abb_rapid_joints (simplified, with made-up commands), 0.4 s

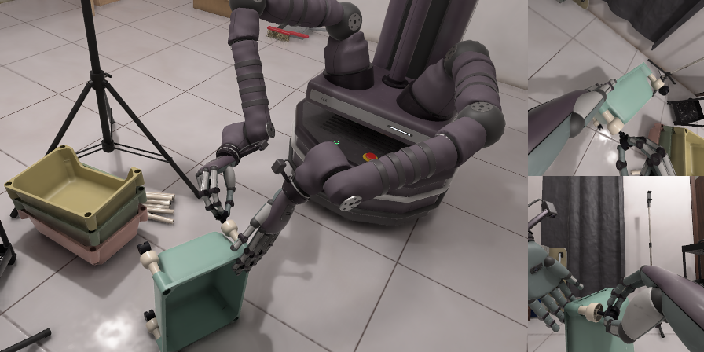R joints 24 63 23 103 -29 -55 8, 755 -106 316, 59 60 -54, 78 -24 58, 16, tips 14 26 139, 23 57 140, 6 57 140, -9 37 57, -23 36 52. L joints 22 81 55 60 112 -39 -87, 766 -65 340, 6 -88 -48, -63 -41 66, 32, tips 61 -118 83, 27 -161 108, 4 -171 116, -18 -164 108, -41 -136 96. Torso joints 5. Camera 1334 326 1024, -67 -39 -63, -57 82 11
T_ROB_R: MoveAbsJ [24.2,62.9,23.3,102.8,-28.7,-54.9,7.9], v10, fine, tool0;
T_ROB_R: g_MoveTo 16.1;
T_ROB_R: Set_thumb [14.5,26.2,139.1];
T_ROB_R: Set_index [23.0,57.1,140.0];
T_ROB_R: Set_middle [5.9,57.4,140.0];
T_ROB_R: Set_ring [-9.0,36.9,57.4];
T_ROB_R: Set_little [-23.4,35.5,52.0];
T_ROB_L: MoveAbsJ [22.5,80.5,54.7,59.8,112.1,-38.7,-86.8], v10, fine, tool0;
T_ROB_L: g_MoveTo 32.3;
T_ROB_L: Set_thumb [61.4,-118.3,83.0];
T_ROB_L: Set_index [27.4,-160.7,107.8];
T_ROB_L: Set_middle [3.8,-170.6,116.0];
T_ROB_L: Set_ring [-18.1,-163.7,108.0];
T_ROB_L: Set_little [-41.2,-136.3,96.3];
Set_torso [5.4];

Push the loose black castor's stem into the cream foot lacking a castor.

T_ROB_R: MoveAbsJ [23.6,63.3,23.5,102.4,-28.2,-54.8,7.5], v20, fine, tool0;
T_ROB_R: g_MoveTo 1.1;
T_ROB_R: Set_thumb [16.5,52.2,130.1];
T_ROB_R: Set_index [20.7,44.3,135.2];
T_ROB_R: Set_middle [5.9,43.4,133.0];
T_ROB_R: Set_ring [-9.0,36.5,57.4];
T_ROB_R: Set_little [-23.4,35.6,52.0];
T_ROB_L: MoveAbsJ [22.4,81.1,55.2,59.6,112.7,-38.8,-87.5], v20, fine, tool0;
T_ROB_L: g_MoveTo 31.5;
T_ROB_L: Set_thumb [61.4,-118.3,83.3];
T_ROB_L: Set_index [26.5,-158.8,110.8];
T_ROB_L: Set_middle [3.9,-170.2,116.5];
T_ROB_L: Set_ring [-18.5,-159.7,112.1];
T_ROB_L: Set_little [-40.9,-135.6,96.3];
